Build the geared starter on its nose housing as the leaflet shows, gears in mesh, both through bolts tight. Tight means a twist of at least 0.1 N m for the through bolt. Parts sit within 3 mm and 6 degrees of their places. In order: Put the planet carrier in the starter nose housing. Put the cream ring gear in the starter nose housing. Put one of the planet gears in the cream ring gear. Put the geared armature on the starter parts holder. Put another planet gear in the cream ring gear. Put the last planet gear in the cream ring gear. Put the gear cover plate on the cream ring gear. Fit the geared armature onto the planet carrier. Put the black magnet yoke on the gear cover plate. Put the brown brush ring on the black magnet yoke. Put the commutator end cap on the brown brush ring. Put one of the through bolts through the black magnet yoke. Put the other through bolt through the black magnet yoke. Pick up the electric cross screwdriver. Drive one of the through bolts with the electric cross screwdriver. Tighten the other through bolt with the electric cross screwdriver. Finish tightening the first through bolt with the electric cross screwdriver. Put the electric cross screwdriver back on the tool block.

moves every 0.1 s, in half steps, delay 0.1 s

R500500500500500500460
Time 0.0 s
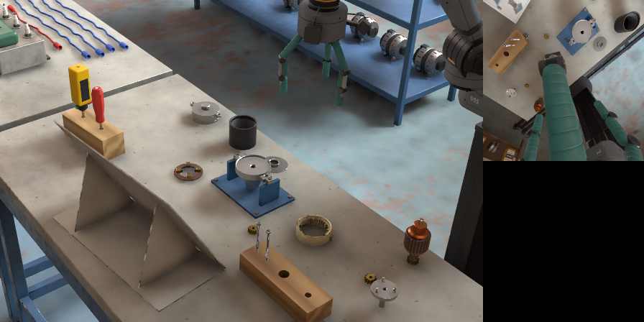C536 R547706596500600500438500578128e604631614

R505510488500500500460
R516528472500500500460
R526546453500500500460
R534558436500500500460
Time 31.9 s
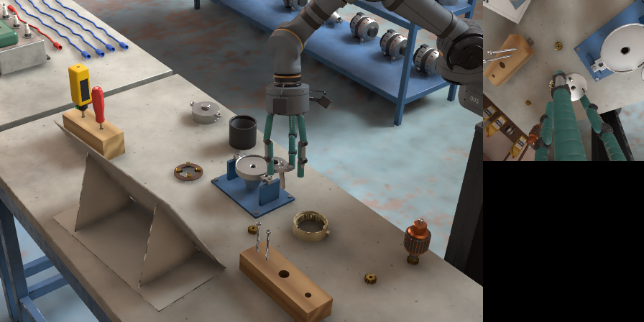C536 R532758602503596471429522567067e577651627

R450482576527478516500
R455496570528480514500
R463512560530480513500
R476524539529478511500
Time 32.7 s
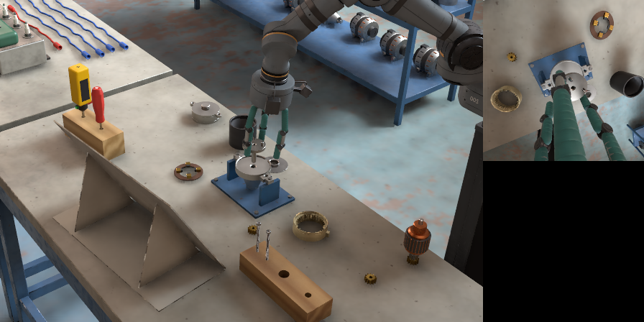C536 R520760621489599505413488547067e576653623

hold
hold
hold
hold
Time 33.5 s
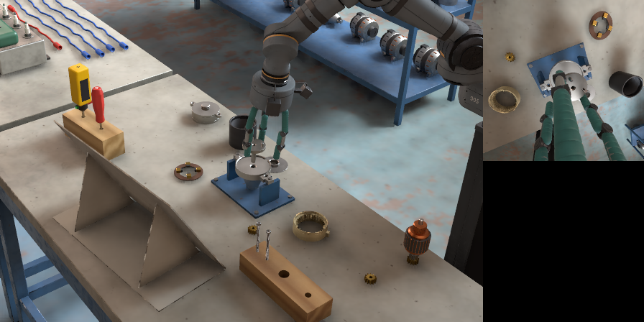C536 R521762621490599506413488547067e575655623

R498530500
R500530500
R500530500
R500528500
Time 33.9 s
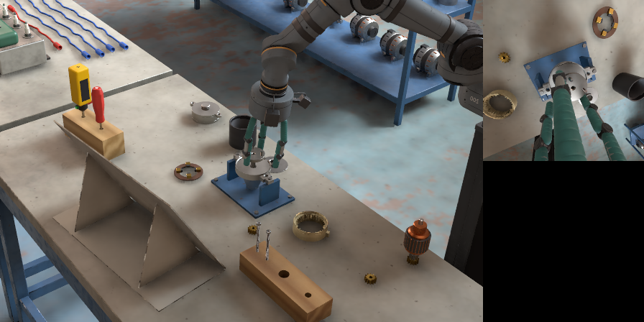C536 R520769621490599507413488547067e573659622

R500520500
R500510502
hold
R500500500
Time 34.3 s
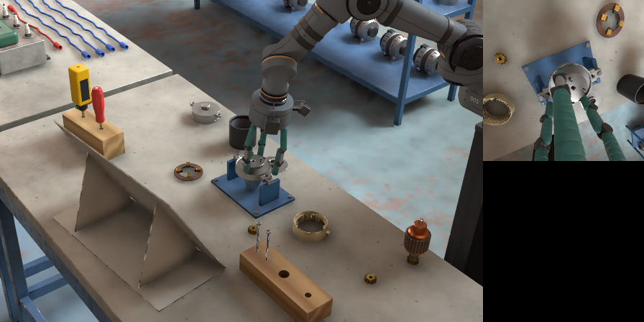C536 R520773621490599507413488547067e572661622

hold
R500500500500500500531
hold
hold
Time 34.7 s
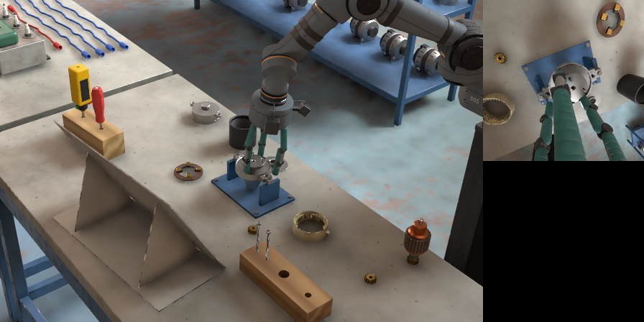C536 R520773621490599507413488547069e572661622

hold
hold
hold
hold
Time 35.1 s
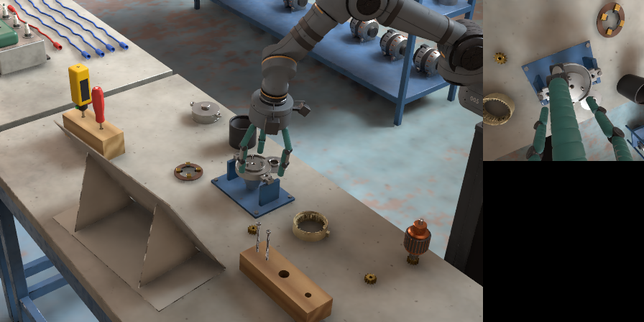C536 R520773621490599507413488547098e572661622

hold
R500498500
R500488500
R502476500
R506478492498506500500
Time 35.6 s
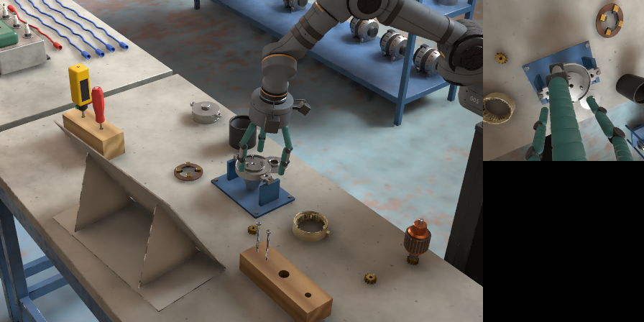C536 R520770621490599507413488547098e573659622

R516486482498514499500
R535496459497520497500
R552508436495524495500
R564516423495524495500
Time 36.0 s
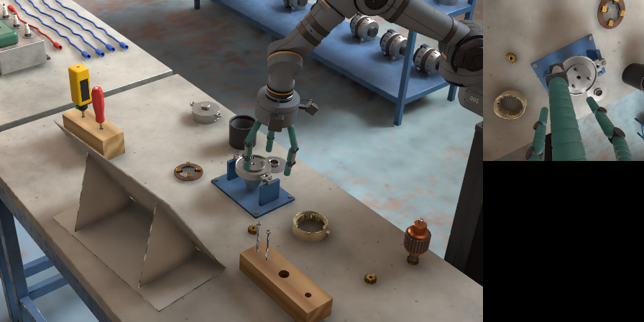C536 R528769613492600505420491559098e576656617

R564522425495524497500
R564528425495524497500
R563530427497524495500
R559534430497522495500
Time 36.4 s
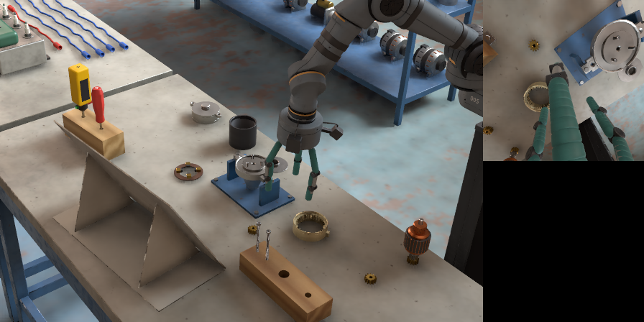C536 R541775596495600503432495573098e581655605

R554536435495522495500
R539534456495524495500
R523530474497522495500
R508518490497514497500
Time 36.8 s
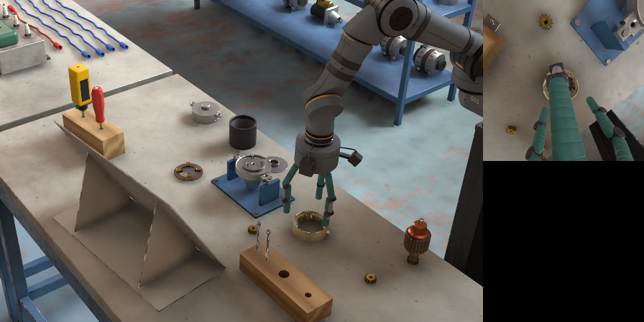C536 R550782586499600501444498583098e582658598

hold
hold
hold
R500508500
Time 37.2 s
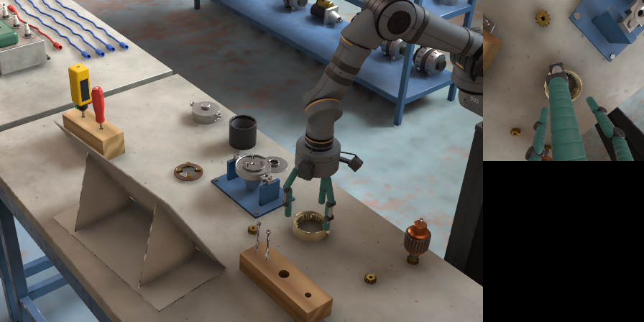C536 R551783586500600500448500585098e581660597

R498518500
R498524500
R500526500
R500524498
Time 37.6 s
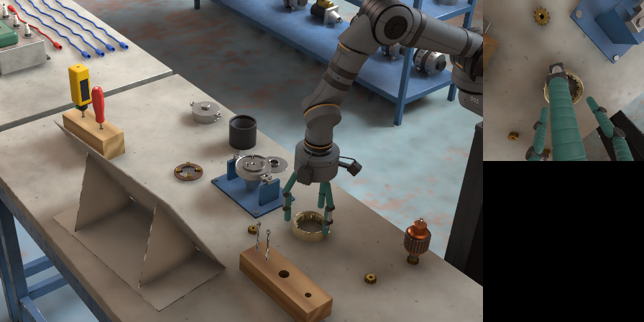C536 R550788586500600500448500585098e580664597

R500520500
R500512500
hold
hold
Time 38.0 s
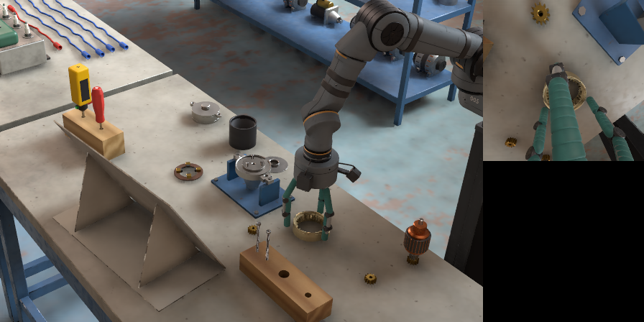C536 R550791586500600500448500585098e579666597

hold
R500500500500500500479
hold
hold
hold
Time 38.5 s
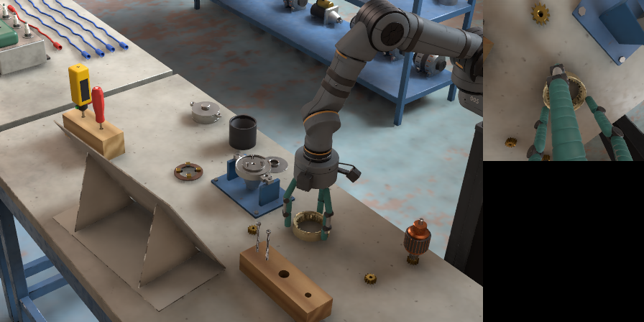C536 R550791586500600500448500585087e579666597

hold
hold
hold
hold
R500490500500494500490
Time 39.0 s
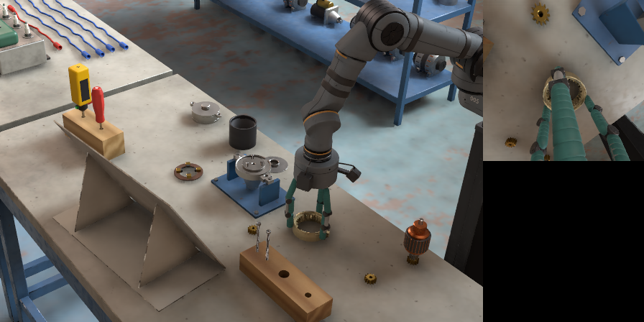C536 R550791586500600500448500585083e579666597

R500472500500484500500
R499452502500476500500
R494436508500472500500
R484430520500468500500
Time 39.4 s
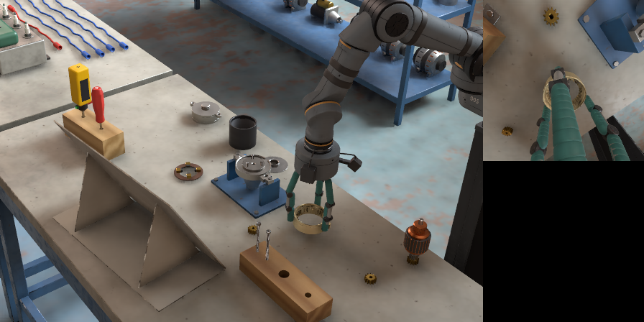C536 R550783586499600500436500577083e580661597

R471436534500466498500
R459446545500466498500
R451456551500466498500
R450464555500468500500
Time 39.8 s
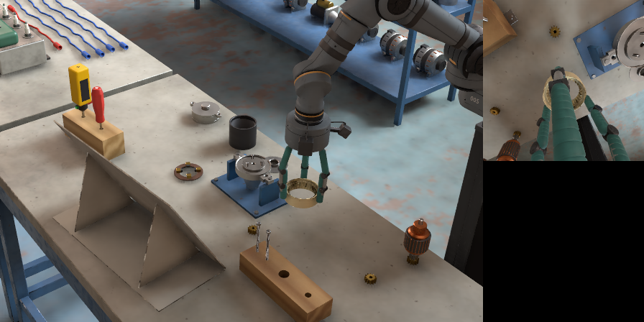C536 R542769595500600500417500556083e581653608

R448468558500466500500
R448474558500466500500
R444478559500466500500
R444482559500468502500
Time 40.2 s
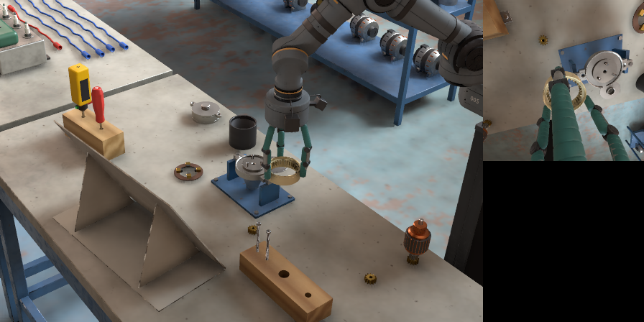C536 R532763607500600500406500535083e578653616

R445488561500468502500
R446494558500466502500
R451502553500466500500
R462512540500466500500
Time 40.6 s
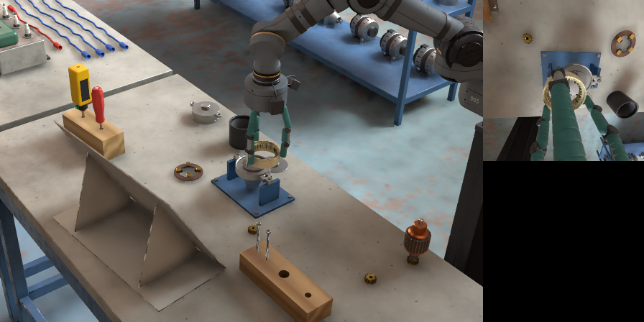C536 R519761621501600500400501507083e570660628

R477520524500466502500
R490518509500474502500
R497508503
hold
